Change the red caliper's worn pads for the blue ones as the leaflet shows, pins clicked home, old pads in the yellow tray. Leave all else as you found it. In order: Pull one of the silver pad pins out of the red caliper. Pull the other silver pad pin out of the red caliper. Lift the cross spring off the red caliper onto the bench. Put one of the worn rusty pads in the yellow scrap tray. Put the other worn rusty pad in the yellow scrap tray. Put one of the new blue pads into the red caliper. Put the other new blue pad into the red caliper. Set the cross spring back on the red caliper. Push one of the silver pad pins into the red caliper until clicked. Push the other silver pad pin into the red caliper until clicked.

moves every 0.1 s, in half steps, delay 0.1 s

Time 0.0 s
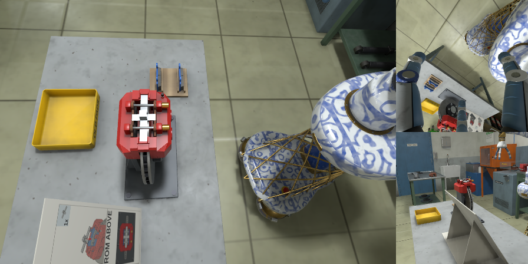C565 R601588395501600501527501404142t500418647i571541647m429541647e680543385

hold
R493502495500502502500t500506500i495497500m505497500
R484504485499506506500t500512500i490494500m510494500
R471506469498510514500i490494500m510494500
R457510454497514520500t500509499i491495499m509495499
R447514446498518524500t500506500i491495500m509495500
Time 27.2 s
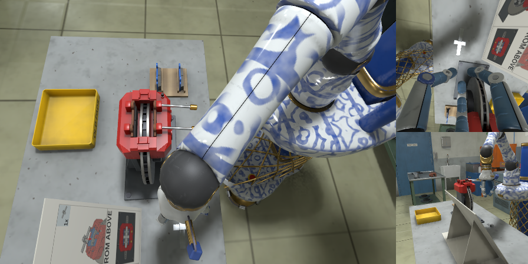C565 R503634265501600499405501533024t500480647i518510647m482510647e553540324

R480392533500532500500e516480525
R469414547500534500500
R460442564502534498500
R449470584502532498500
R442490597500532498500
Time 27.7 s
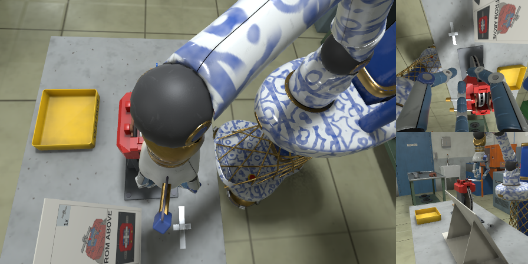C565 R496610277501600499419501559024t500480647i518510647m482510647e557535331

R441498603500532500500
R442500601502532500500
R445504592502528500500
R454512577500524500500
R471528552500516500500
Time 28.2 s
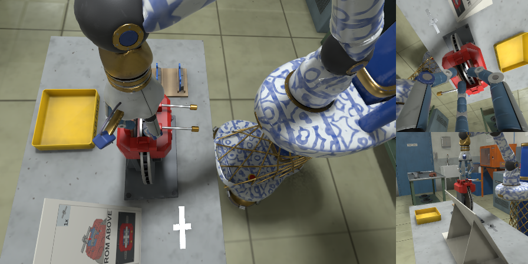C565 R481609302501600499439501579024t500480647i518510647m482510647e554535338

R486540524502508500500
R495544507
R498542502
R502530500500500502500
R502520500
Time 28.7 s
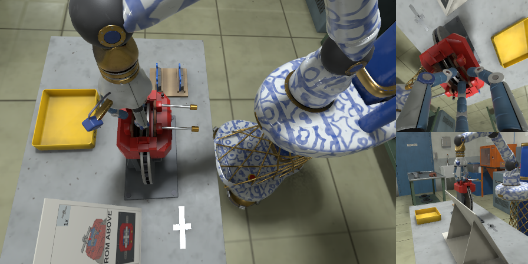C565 R477619309502600500445501583024t500480647i518510647m482510647e550537340

hold
hold
hold
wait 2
R500502500t500503500i497498500m504498500
Rt500505500i495497500m506497500
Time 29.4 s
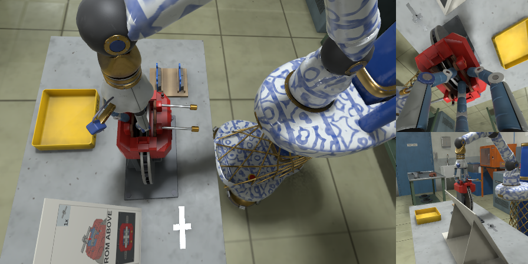C565 R477622309501600500445501584024t500480647i518510647m482510647e550537340

Rt500505500
Rt500505500i495497500m506497499
Rt500505500i495497500m506497499
Rt500505500i495497500m505497500
Rt500505500i498499499m505497500
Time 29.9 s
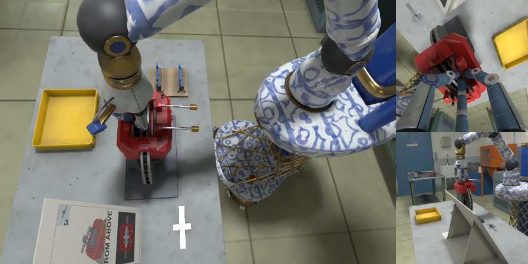C565 R477622309501600500445501583010t500487647i512507647m490506647e550537340

Rt500506500m500500499
Rt500506500
Rt500506496i490495495m509496495
Rt500515490i477486485m522488486
Rt500524481i466480472m532482473
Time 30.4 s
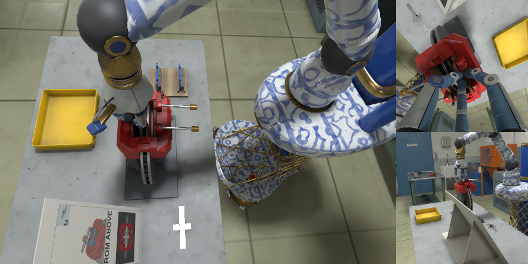C565 R477622309501600500445501583004t500493647i512507648m492505646e550537340

Rt500526480i465479468m533481469
R500496500m532482470
R500488500
R500476500
R500458500
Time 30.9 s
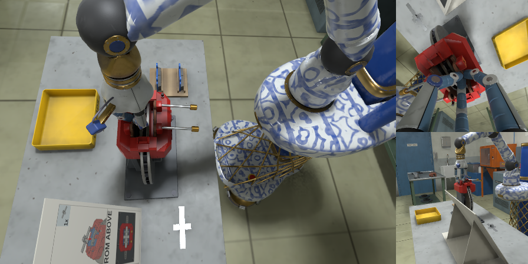C565 R477621309501600500445501583000t500494645i510506647m495502645e550537340

R502444500
R500436500
R500436502
R493440507500500502500
R481450515499496504500
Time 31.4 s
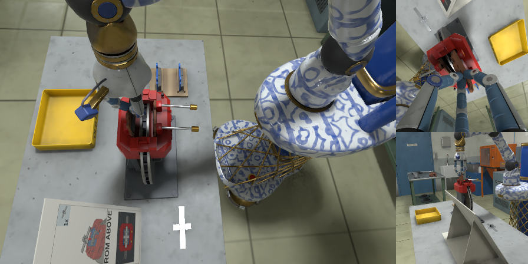C565 R477608309501600500445501583000t500494645i510506647m495502645e552536340

R456466533498492510500
R432484551497488516500
R416494562498484522500
R411500566498482524500
R413508566496482524500e471520540
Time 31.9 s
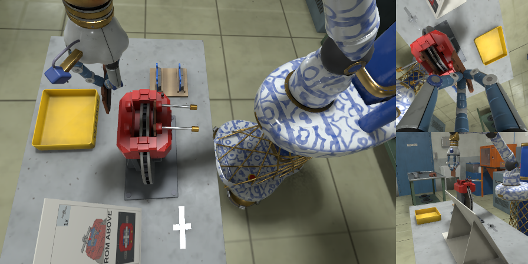C565 R463600319490599497438496579000t500494645i510506647m495502645e548538344

R418520565495484526500
R431546555495484526500
R448574542494482525500i466480469
R458594533494482525500
R462604530492482525500
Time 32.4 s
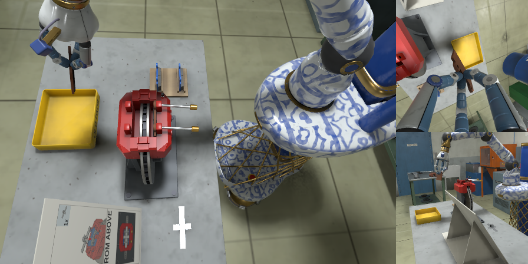C565 R443610333471595489429486569000t500494645i510506646m495502645e542542353

R467606529492482523500
R466608531492482523500
R467608529490482525500
R467610529488482524500
R467606529488482522500
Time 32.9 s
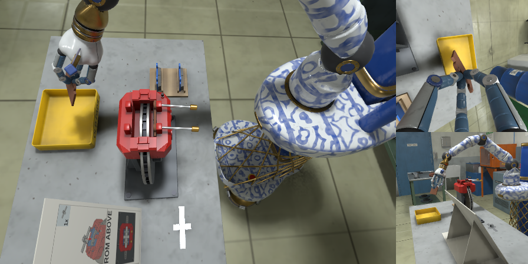C565 R433637340455586476423476559000t500494645i509506646m495501645e536551365

R467602527488484520500
R474580522491488517500
R483552513494492513500
R493526505
R498508502497498504500
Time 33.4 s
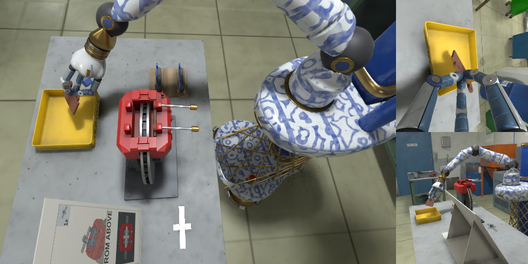C565 R425659346446576464420468552000t500494645i509506646m494501645e529570382

hold
R502498500
R500502498
R495510495
R488522490
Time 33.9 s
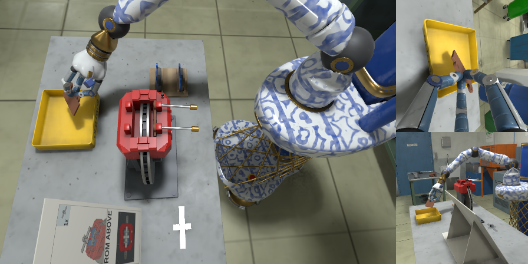C565 R425661346445575462421468551000t500494645i509506646m494501645e529572384

R476542484
R468556476
R468558476
R473552481
R482542489
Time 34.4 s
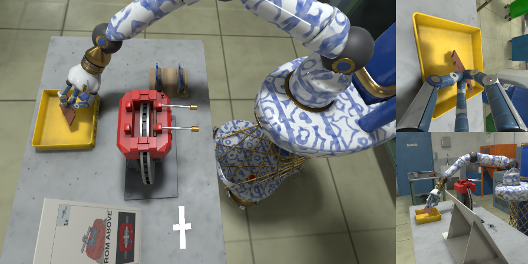C565 R418672342446575462420468551000t500493645i509506646m494501645e523584379

R491532492
R497520495
R498512498
R498508500
hold
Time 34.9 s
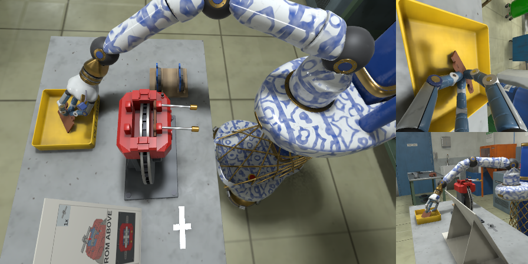C565 R416680340445575462421468551000t500493645i509506646m495502645e521592376

hold
hold
Rt500520487i473484479m526486479
R502502500t500507496i490494494m510495494
Rt500499500i501500500m499500500
Rt500499500i501501500m499501500
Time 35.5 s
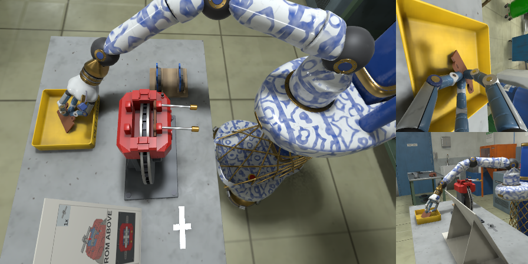C565 R416680340445574462421467552000t500493646i510506647m494501645e521593376

Rt500499500i501501500m499501500
Rt500499499i501501499m499501499
R504494503t500495499i504502499m495504499
R509486506t500490499i507504499m491507500
R516472511t500489500i506503500m490509501
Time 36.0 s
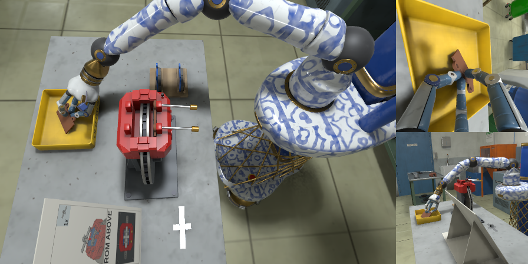C565 R416680340445575462421468551008t500489646i513508646m491503645e521592376

R522460514t500494501i503501501m491508502
R522442514i500500501m493506502
R520424512502498498500t500503499i496498498m503499499
R524410504507498497500t500509496i488493494m514492494e527420499
R529404495513496494500t500500501i500501500m502499500
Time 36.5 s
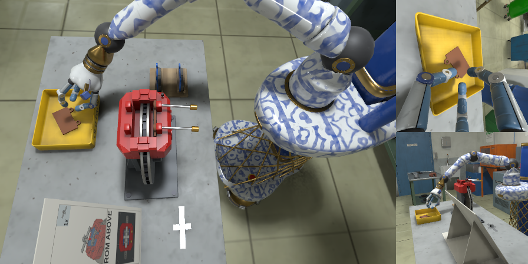C565 R421668343445575463421467551026t500480646i517510646m480512647e525579380

R540398483520492491500t500500501i499499500m501499500
R545396473526490490500t500495502i506504503m494503503
R548392470529490487500t500498501
R548392470527490484500
R548392472527488484500
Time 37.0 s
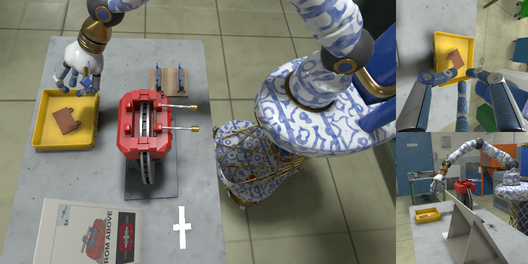C565 R431642339452584474415464539021t500481646i516509646m484510646e534554369

R548394470525486482500
R550398468524486482500
R555406467522486479500
R568430459518486479500
R579458453516484476500
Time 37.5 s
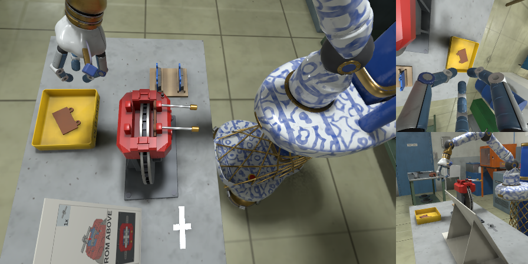C565 R445615332467594488407470521023t500481647i517510646m483510646e545541357

R593480445514484476500
R599490442514484476500
R601496443510484475500e529478483
R599498442508484475500e525484486
R590504449506484477500
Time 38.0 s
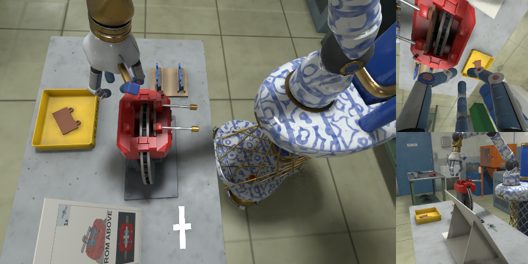C565 R469609319486599497401486504023t500481647i517510646m483510646e554533350

R577514455504486478500
R550528470503492484500
R525540486501496492500
R509544495
R502540498
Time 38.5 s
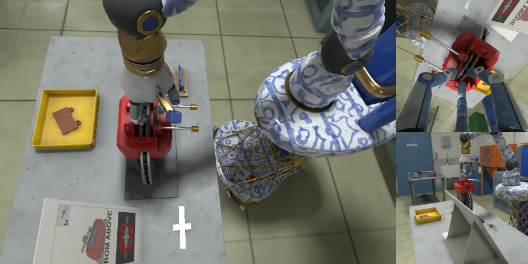C565 R486614310500600500400500495023t500481647i517510646m483510646e557532347

R500530500
R500520500
hold
hold
hold
